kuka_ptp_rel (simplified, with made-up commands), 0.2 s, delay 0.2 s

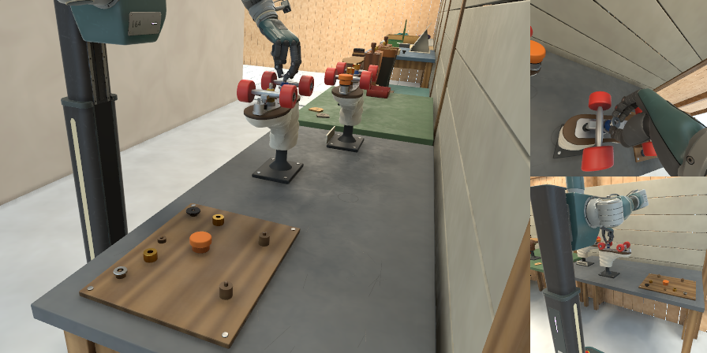R joints 103 3 -104 105 67 -98 126, 479 106 1034, 5 -3 -100, 90 -43 5, 15, tips 16 32 124, 23 62 124, 6 61 125, -10 43 56, -22 42 51. Torso joints 734. Base. Camera 814 -921 1199, -32 86 -40, 93 36 5

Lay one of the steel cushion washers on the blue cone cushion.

PTP_REL {A1 -0.20, A2 -0.05, A3 -0.15, A4 -0.05, A5 -0.20, A6 0.08, A7 0.09}
GRIP(0.0)
